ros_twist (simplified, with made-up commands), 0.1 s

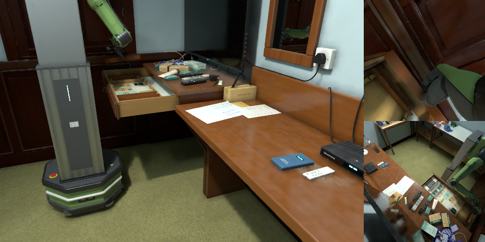R 472 -393 881, 22 -41 -88, 97 10 20, 0, tips 15 40 124, 23 54 125, 6 54 125, -10 43 56. Base. Camera -1657 -112 1226, 86 -32 -39, -35 -94 0

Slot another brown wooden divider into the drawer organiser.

twist: {linear: {x: 0.000, y: 0.000, z: 0.000}, angular: {x: 0.00, y: 0.00, z: 0.00}}
gripper: {position: 0.000}
thumb: {thumb_x: 0.000, thumb_y: 0.000, thumb_z: 0.000}
index: {index_x: 0.000, index_y: 0.000, index_z: 0.000}
middle: {middle_x: 0.000, middle_y: 0.000, middle_z: 0.000}
ring: {ring_x: 0.000, ring_y: 0.000, ring_z: 0.000}
cmd_vel: {linear: {x: -0.059, y: 0.000}, angular: {z: -0.01}}
